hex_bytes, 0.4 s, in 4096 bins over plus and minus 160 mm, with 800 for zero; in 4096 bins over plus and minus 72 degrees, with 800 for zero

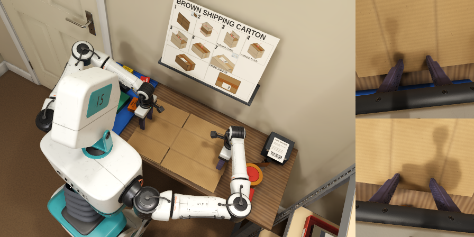R 330 1267 578, 0 100 0, 46 0 89, 79. L -44 1271 770, 0 100 0, -45 0 -89, 60. Base. Camera 1293, 8 84 53, 100 -9 0

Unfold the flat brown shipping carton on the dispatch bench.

6C47E35FE7F97AA8026086D67D75F485884A88687C800800800
